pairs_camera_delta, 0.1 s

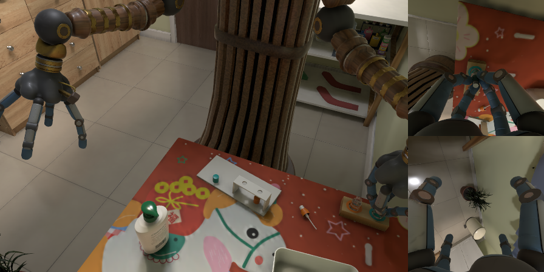R -438 -2 819, -29 91 30, -93 -19 -31, 195, tips 0 -110 179, 110 0 179, 0 109 179, -110 0 179. L 471 184 809, 0 73 68, 51 59 -63, 8, tips 0 16 180, 12 -13 175, -12 -12 175, -11 12 175. Base. Camera 762, 0 -72 -69

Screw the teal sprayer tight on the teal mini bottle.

R: position x=+0 y=+1 z=-1 index index_x=+1 index_y=+0 index_z=+1 middle middle_x=+0 middle_y=+0 middle_z=+0 ring ring_x=-1 ring_y=+0 ring_z=+1 | L: position x=+0 y=+1 z=+5 rotation rx=+0.5 ry=+0.1 rz=+0.3 grip=-8 thumb thumb_x=+0 thumb_y=-7 thumb_z=-3 index index_x=-6 index_y=+4 index_z=-2 middle middle_x=+4 middle_y=+7 middle_z=-2 ring ring_x=+6 ring_y=-4 ring_z=-2 | base forward=+0 left=+0 turn_left=+0.0
